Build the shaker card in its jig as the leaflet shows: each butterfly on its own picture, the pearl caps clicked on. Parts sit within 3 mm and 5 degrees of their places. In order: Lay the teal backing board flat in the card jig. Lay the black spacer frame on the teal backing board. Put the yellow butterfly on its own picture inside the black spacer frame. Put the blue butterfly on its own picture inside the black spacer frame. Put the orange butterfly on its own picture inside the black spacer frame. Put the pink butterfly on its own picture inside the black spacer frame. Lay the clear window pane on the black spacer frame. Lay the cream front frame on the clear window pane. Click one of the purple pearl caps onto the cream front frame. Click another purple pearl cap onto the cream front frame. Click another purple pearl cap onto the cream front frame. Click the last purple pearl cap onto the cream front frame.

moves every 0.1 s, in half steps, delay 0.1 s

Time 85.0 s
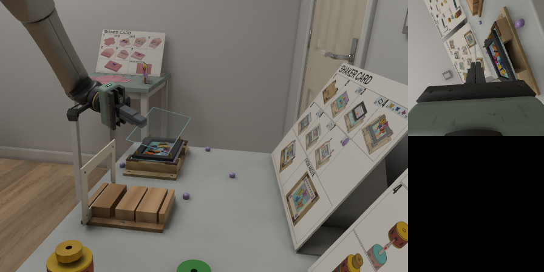C518 R468559447583523449493595531000e408481413

R496520514467480499500
R495524512472482501500
R498526510477486501500
R500524506484490500500
R498518501492494499500
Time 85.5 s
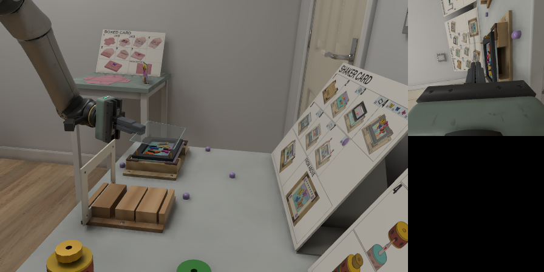C518 R467565450591511459490599504000e405488417

hold
R500502500
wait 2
R500502500
R500506500
R500512500
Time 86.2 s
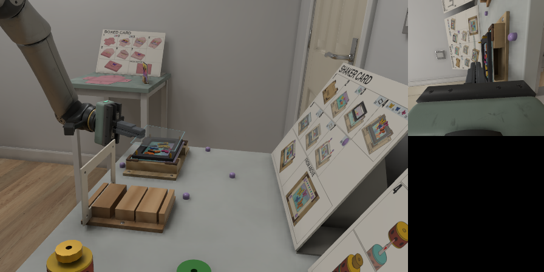C518 R467567450591510460490599501000e404490418

R500514500498502501500
R500514500
R500514500500500500500
R500510500
R500506500
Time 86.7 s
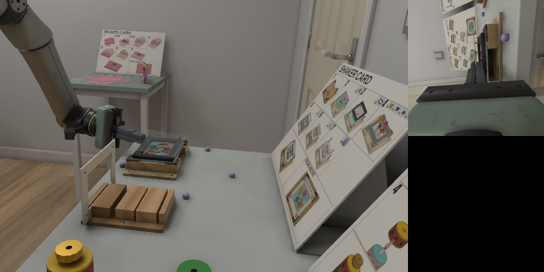C518 R467571450591510459489599501000e404493419

hold
hold
hold
R500494500500500500512
R498488501
R494490502
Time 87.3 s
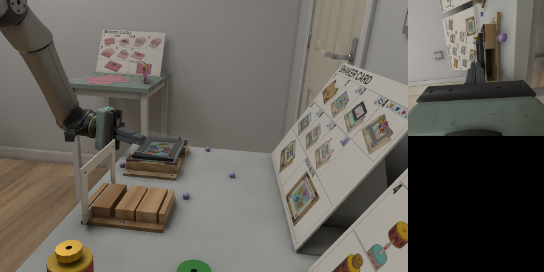C518 R467571450591510460489599501000e404493419

R489498502
R479498503
R472496501500498500500e492492499
R468488488500494497500e490478495
R468482470500492497505
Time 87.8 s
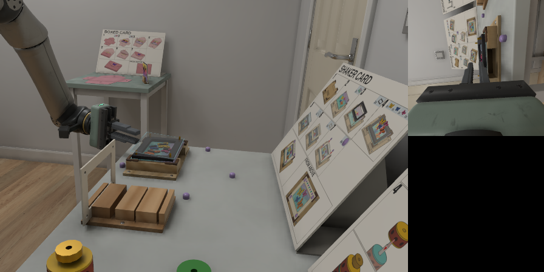C518 R462569451591510460489599501012e402492419

R470478444500488497500
R472480423499484496514
R473482409500482494500
R472484405502484496507e487448477
R474484403502484496500e491456478
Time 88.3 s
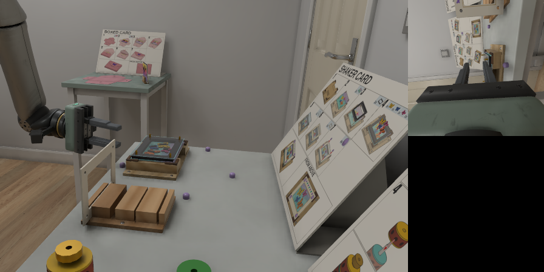C518 R454564434596506473493600500031e397477414

R474486403500484494500e487466482
R472486402499484496500
R476484406499484496500
R485486420500486494500
R494492439502486496500
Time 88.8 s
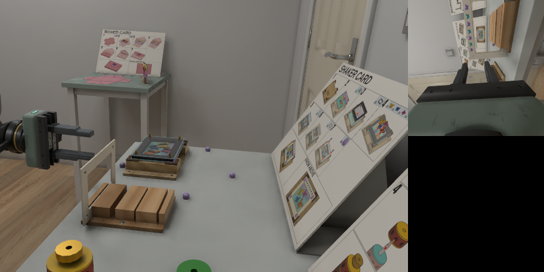C518 R447560407599503489497600500038e393468409

R502496463500488497500
R507498483500494497500
R506500495
R502500499500500500500
R500500500
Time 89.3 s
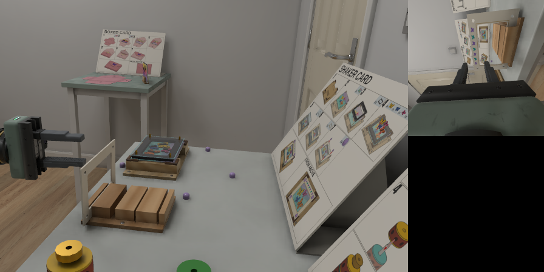C518 R447559398600500498500600500038e392469410

hold
hold
R508500501500500500497
R518500500498500501494
R531500499500500503500
R540500497
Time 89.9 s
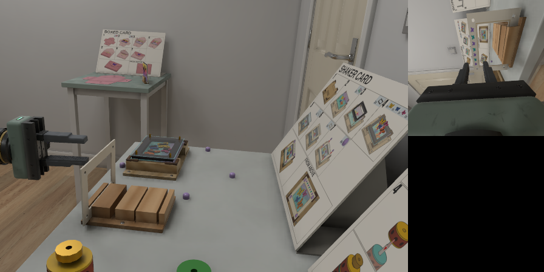C518 R449559398600500498500600500032e393469410

R538500498500500503500
R528500499e525494492
R518500500
R511500501
hold
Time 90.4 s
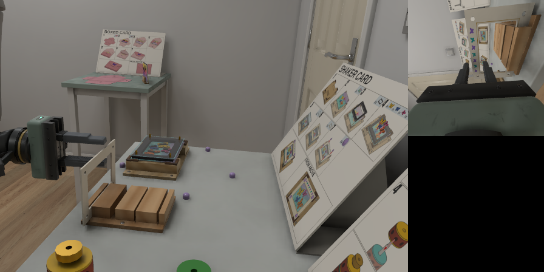C518 R458559398600502498498600500032e399467408

hold
R500500500500500500468
hold
hold
hold
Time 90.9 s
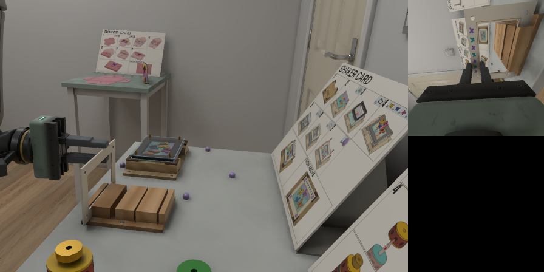C518 R458559398600502498498600500018e400467408

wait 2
R501490507
R503478516
R505462527501500502500
R507450539501500504500
R513448545502500514500
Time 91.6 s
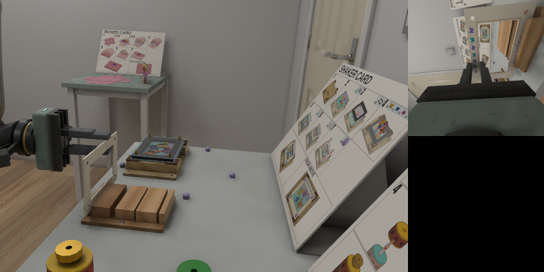C518 R459554401600503498497600500018e399462404

R516454545503500524500
R520460544504500531500
R520462544505500536500
R521468542506498537500
R520474544505498539500
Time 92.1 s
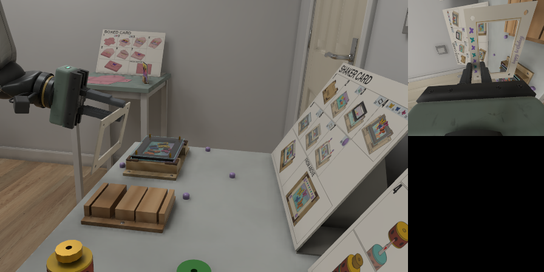C518 R463542414597526498474597503018e398442383

R520484544505500539500
R521490542506500537500
R523496544505498536500
R520500544503498537500
R520508544505500539500
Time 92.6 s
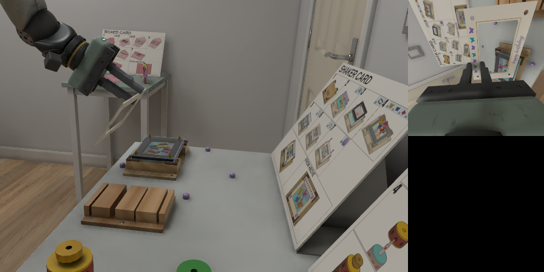C518 R469538424583555500445583507018e400435370

R521514542506500537500
R521524545506498537500
R520530544505498536500
R521534542505500536500
R521540542506500537500
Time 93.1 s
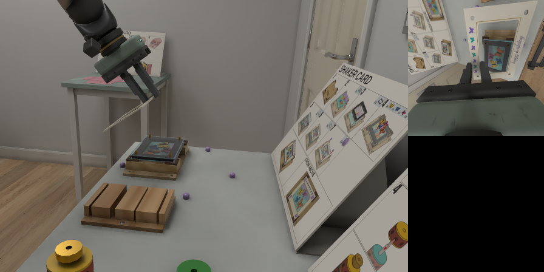C518 R475542438556583504418556509018e411439371

R521550542506498537500e587548511
R521558542505498539500
R521564542505500539500
R520566541505500536500
R516562534505500533500
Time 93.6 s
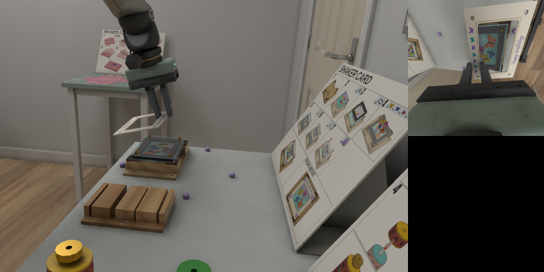C518 R481556450524597508403523511018e433453375

R511554525504500529500
R506538513503500519500
R502522506502500509500
R498508501501500504500
R500504500
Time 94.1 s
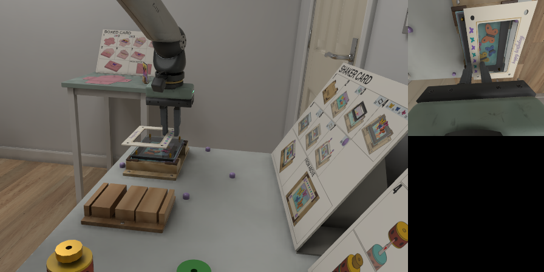C518 R483569456502599511401501511018e447468378

hold
hold
hold
R504500499
R511500498
R520502498
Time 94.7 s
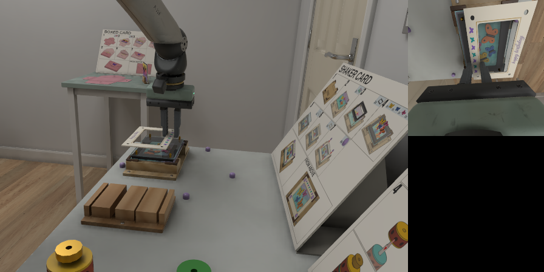C518 R484569456501599511401500511018e447469378

R523504499
R517510498502500499500
R510512499
R504514499
R501514502
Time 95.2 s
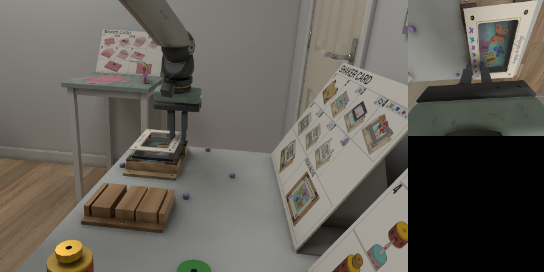C518 R488571455502599511401501511018e449471378

R498510501
R500508500
hold
hold
hold
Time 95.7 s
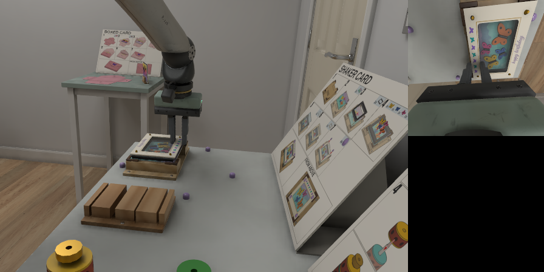C518 R489574455502599511401501511018e450473378

R498500501500500500512
hold
hold
hold
R500494500
R500484500502502499500
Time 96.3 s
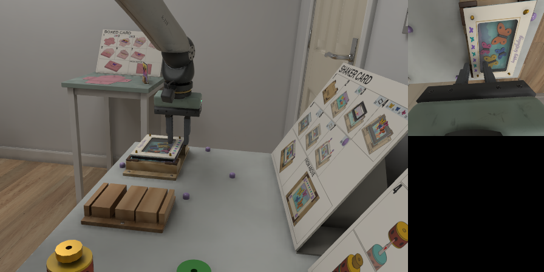C518 R488574455502599511401501511030e449473378

R504476502505508496500
R507474505509514495500
R512478511513520491500
R518488514517522485500
R521498518518524484500
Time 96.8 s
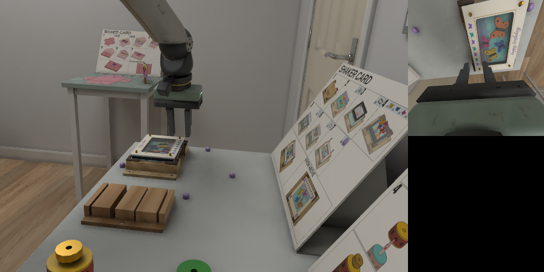C518 R489569456506599516402503519030e447468377

R526502520518526487500
R531502526516528491497
R539504532513528497500
R547508538508528503500
R554510543505528509500
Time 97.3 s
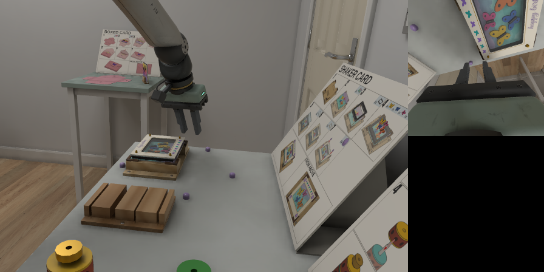C518 R498568463523593528412508546030e443467381

R548514540504526510500
R536522529502522509500
R520524517501516504500
R508520509503510500500
R501510502
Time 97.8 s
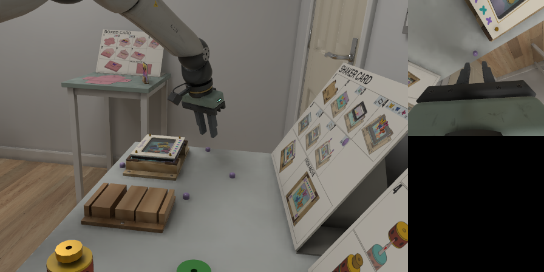C518 R509573472522594525424500565027e447483389

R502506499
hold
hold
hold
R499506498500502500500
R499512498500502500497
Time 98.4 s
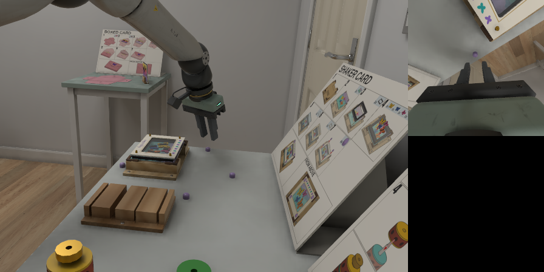C518 R509575472523594526425500566027e447484390

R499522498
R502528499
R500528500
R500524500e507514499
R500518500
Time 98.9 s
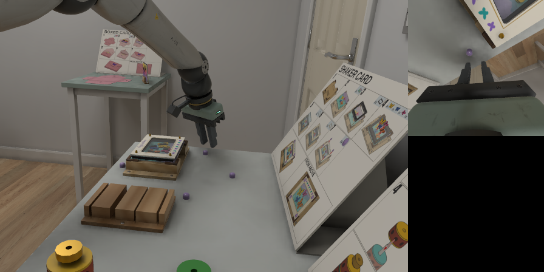C518 R509580472523594525425500567024e448486391

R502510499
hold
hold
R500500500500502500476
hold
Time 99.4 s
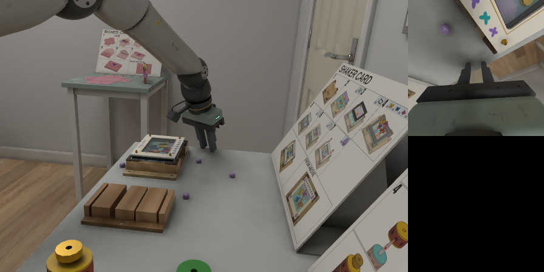C518 R509583472523594525425500567024e449488390

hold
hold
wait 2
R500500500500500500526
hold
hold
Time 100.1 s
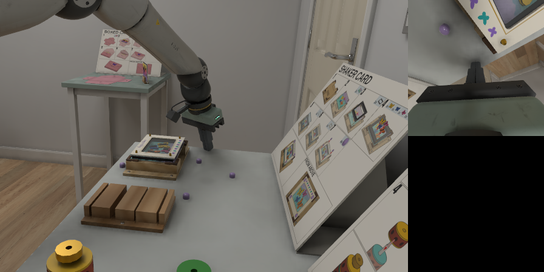C518 R509583472523594525426500567015e449488391

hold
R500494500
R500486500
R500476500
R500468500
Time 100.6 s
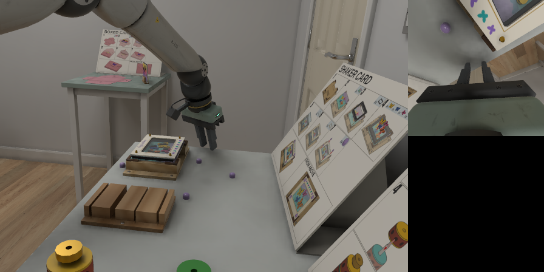C518 R509582472523594525426500567026e448487390

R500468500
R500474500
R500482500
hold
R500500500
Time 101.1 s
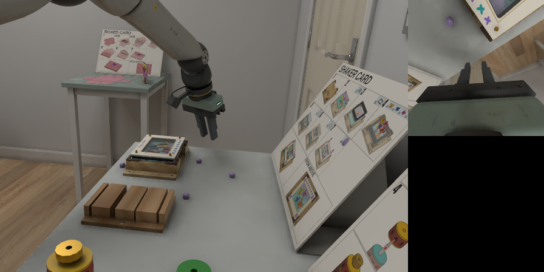C518 R509574472523594525426500567026e447483389

hold
hold
R496500490
R493502474
R487502452500502500500
R484502437500504500500
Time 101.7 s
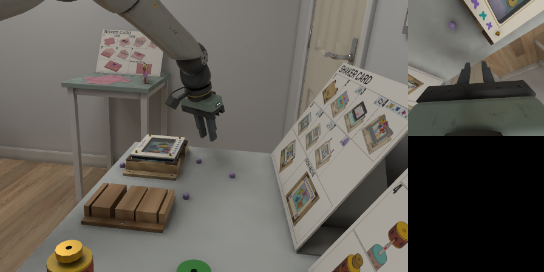C518 R508574469523594525426500567026e447481388

R480500429500506500500
R482502431500506500500
R483502448
R491502465
R497502484
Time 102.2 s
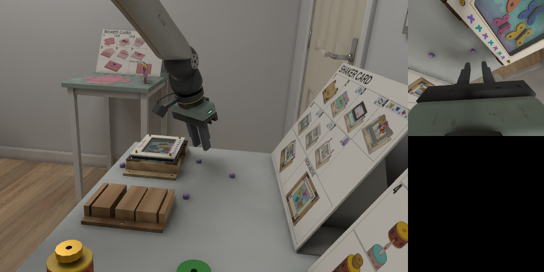C518 R504575452524594525429500570026e445467379

R499500496
hold
hold
R500506500500502500500
R500514500
R498522501
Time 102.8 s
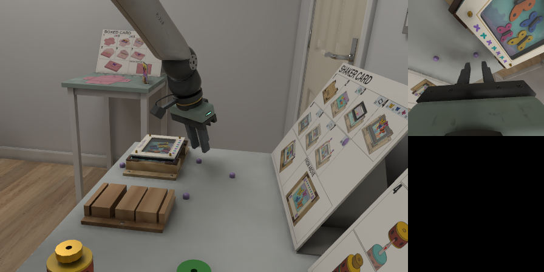C518 R503575450524594524429500571026e445466378

R498526501
R498526501
R500522500500502500500
R502514499
R500508500
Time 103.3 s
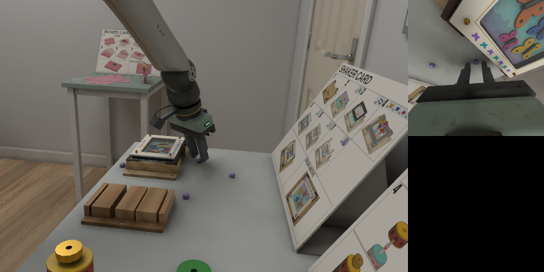C518 R503582450524594524430500571026e445470381

hold
hold
R500500500500500500474
hold
hold
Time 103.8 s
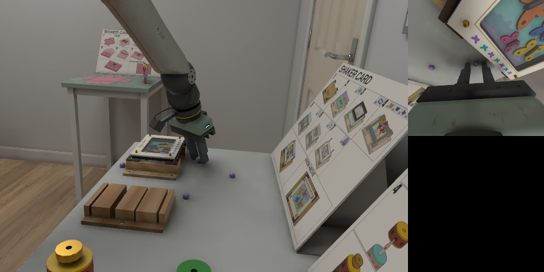C518 R503583450525594524430500571013e446470381

hold
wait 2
R500488500500498500500
R499476498500496500500
R494458502500494500500
R484446509502494499500e490470480
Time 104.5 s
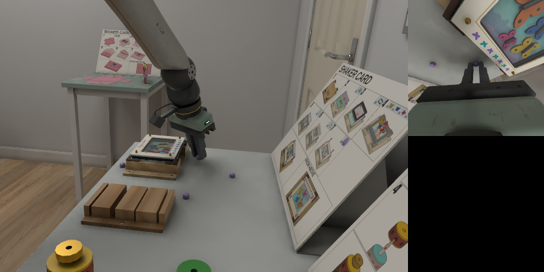C518 R502579450524594525429500570012e445469380

R461450519502492499500
R440462529503490497500
R424472538503490497500
R415478540502490499500
R415480543498488501500
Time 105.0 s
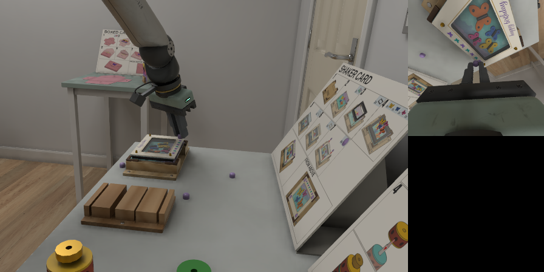C518 R488568457524593529423500564012e438460378

R417484541497488503500
R433494533497490503500
R450504522497490503500
R474512512497490503500
R491512505498494501500
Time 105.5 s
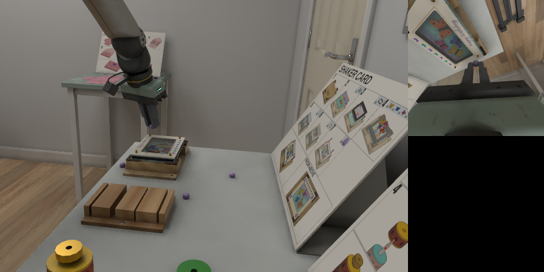C518 R470566466519594529417500555012e429456383

R498508501
hold
R500500500
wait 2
R500502500
R501506502
R501512502
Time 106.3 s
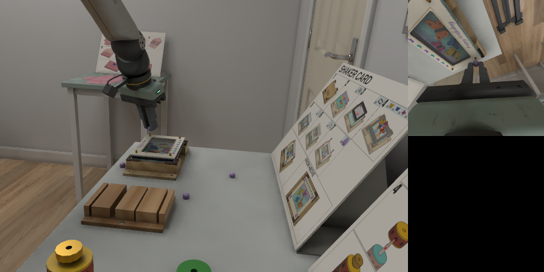C518 R469568466519594529416500554012e430457384

R501514502
R500514500
R500514500
R500516500
R500522500
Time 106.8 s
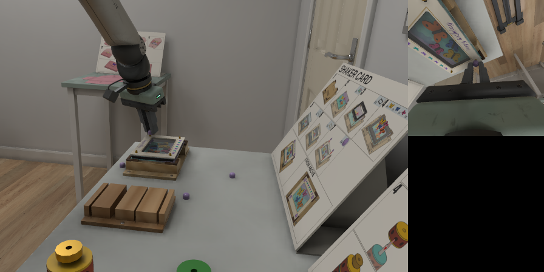C518 R470570467519594529416500554013e430459385

R501516502
R501514502
hold
hold
hold
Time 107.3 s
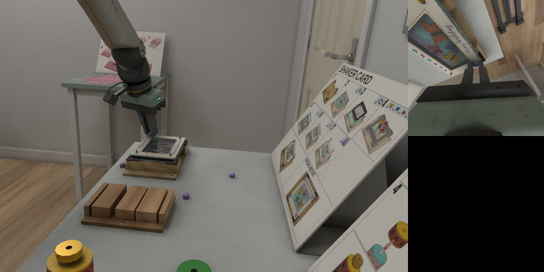C518 R469572467519594529416500554012e431460386

R500504500
R500496500
R500494500
hold
hold
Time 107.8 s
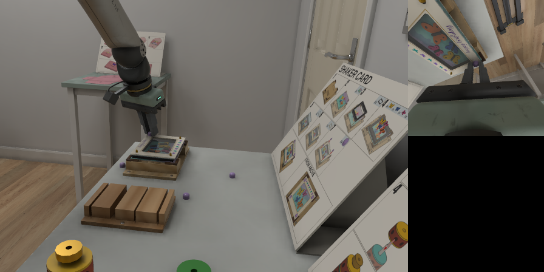C518 R470572466518594529416500554012e431459385

hold
hold
R500500500
R498502501502498499511
hold
hold
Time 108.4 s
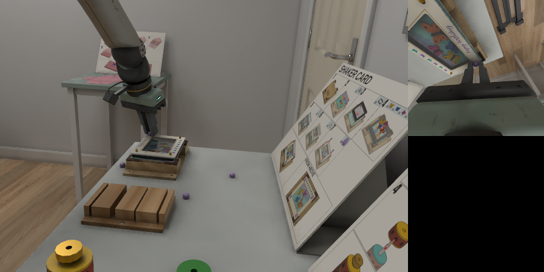C518 R469572467519594529415500553023e431459385

hold
R502500499
R502490499500504500500
R506478498500506500500
R518466487503510500500
R537462475503516500503
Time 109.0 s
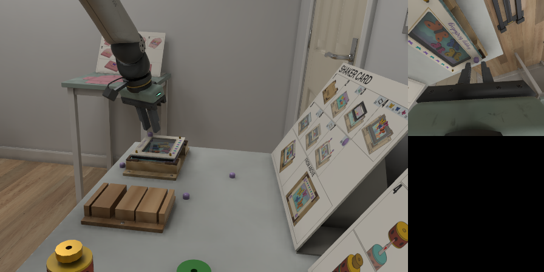C518 R470568466520594529417500556023e430458385

R559468461504516499500
R574480451504514499500
R584492444502514499500
R584500444502514499500e539508468
R586510443499512498500
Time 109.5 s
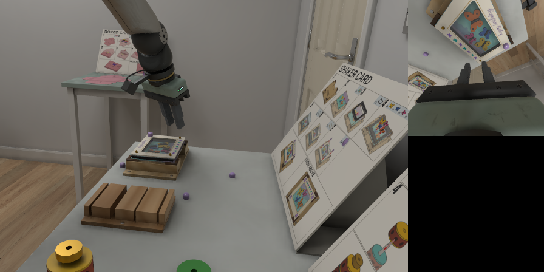C518 R489562454525593529426499567026e433454377

R587512442497510500500
R583516446497510500500
R584520444498510501500
R581522447497508503500
R574524451497508503500
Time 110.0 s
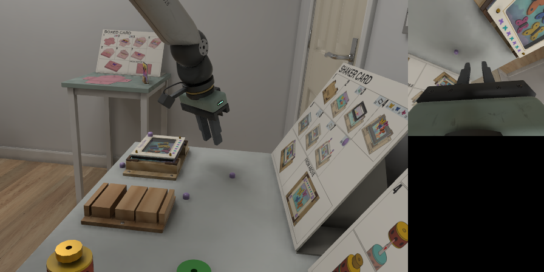C518 R510566440527593525432500574026e445460369

R555528462498512501500
R537530475500514500500
R518526490500510500500
R506518498500506500500
R500508500500504500500
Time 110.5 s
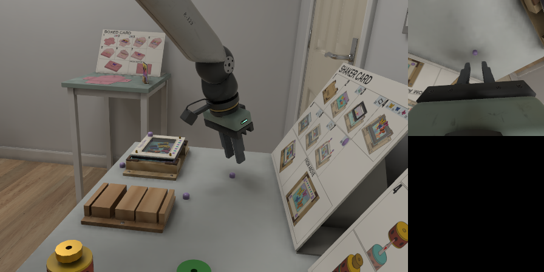C518 R523573431527594521440500580026e452467368

hold
hold
hold
R500506500
R499514498499500498497
R499524498499500498497
